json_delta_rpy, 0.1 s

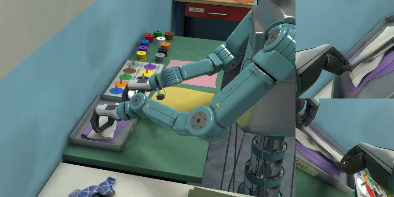R 552 -89 50, 37 -5 -93, 92 -13 37, 0, tips 17 39 122, 21 55 123, 4 46 125. L 620 101 43, 38 -5 -93, -92 13 -38, 0, tips 16 -41 123, 21 -54 125, 5 -47 125. Base. Camera 229 1361 917, 15 -86 -49, -98 -18 2

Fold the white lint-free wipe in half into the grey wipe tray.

{"right": {"position": {"x": -5.2, "y": 1.3, "z": 1.2}, "rotation": {"roll": 0.0, "pitch": 0.3, "yaw": -0.2}}, "left": {"position": {"x": -1.3, "y": -0.3, "z": 0.5}, "rotation": {"roll": 0.4, "pitch": 0.6, "yaw": -0.6}}}
